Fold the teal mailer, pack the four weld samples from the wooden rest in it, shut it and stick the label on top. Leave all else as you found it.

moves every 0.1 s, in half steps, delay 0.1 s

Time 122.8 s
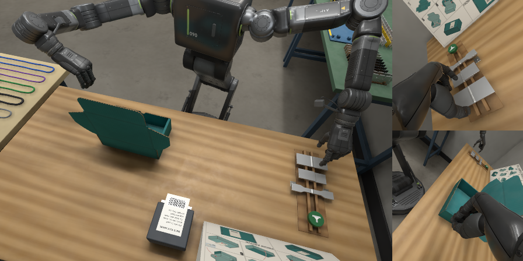C555 R404644400500600501597500476000t514541623i522549625m504550625r488551622l472553609e390622473 L626672343500600500523500597046t515495625i515412625m506456575r490460566l479461560e645583431

Ri500502500
hold
L496498499
L494498497
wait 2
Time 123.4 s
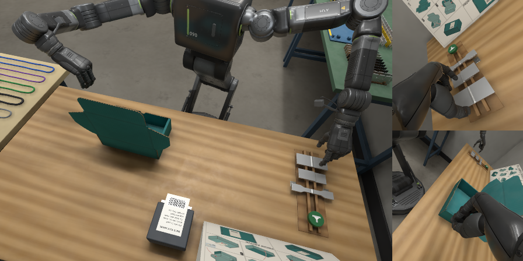C555 R404644401500600501597500476000t513541624i522549625m504550625r488551622l472553609e390622473 L625672343500600500523500597046t515495625i515412625m506456575r490460566l479461560e645583430

hold
L494524503
L488548504
L488558504500498500500
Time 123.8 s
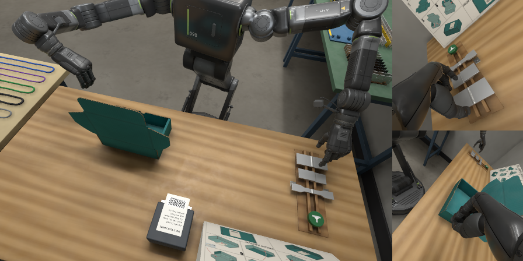C555 R404644401500600500597500476000t513541624i522549625m504550625r488551622l472553609e390622473 L625674343500600500523500597046t515495625i515412625m506456575r490460566l479461560e645583429

L492548501
L496538501
L498528500
L498516500
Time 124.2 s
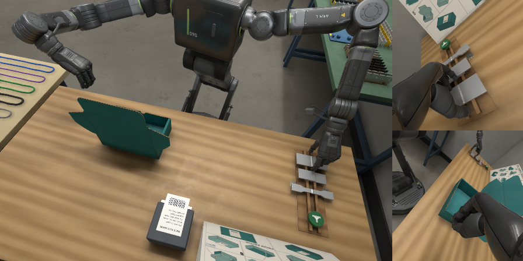C555 R404644400500600501597500476000t513541624i522549625m504550625r488551622l472553609e390622473 L623684343500600500522500597046t515495625i515412625m506456575r490460566l479461560e644585423

hold
L500498502i500499500
Lt500499500i500503500
Lt500493500i500509500
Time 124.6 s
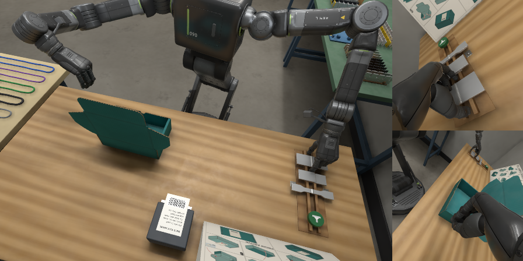C555 R404644401500600501597500476000t513541624i522549625m504550625r488551622l472553609e390622473 L623687343500600500522500597046t515495625i515412625m506456575r490460566l479461560e644586422

Lt500490500i500512500
Lt500490500i500512500
Lt500491500i500512500
Lt500496500i500499500
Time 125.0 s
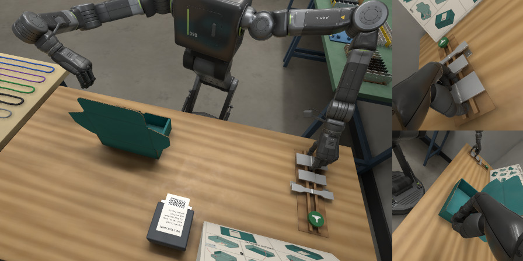C555 R404644401500600501597500476000t513541624i522549625m504550625r488551622l472553609e390622473 L623687343500600500522500597032t515486625i515423625m506456575r490460566l479461560e644586422

Lt500495499i500507499m500500499r500500499l500500499
Lt501486497i502516496m500500497r500500497l500500497
Lt501480496i502524494l501500497
L498498500t501479496m500500497r500500497
